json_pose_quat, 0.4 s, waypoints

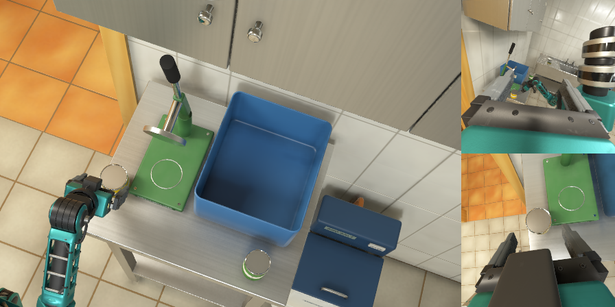R 386 -370 98, 59 3 -81, 5 -100 0, 94. L 261 66 572, 14 -98 -10, -98 -16 12, 94. Camera 68 -705 1340, 38 6 -92, 33 -94 7
{"right": {"position": [0.386, -0.370, 0.098], "rotation": [0.006, -0.951, -0.024, -0.309], "gripper": 0.094}, "left": {"position": [0.261, 0.066, 0.572], "rotation": [0.469, 0.587, -0.450, 0.483], "gripper": 0.094}}

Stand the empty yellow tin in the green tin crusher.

{"right": {"position": [0.430, -0.369, 0.036], "rotation": [0.006, -0.951, -0.024, -0.308], "gripper": 0.086}}
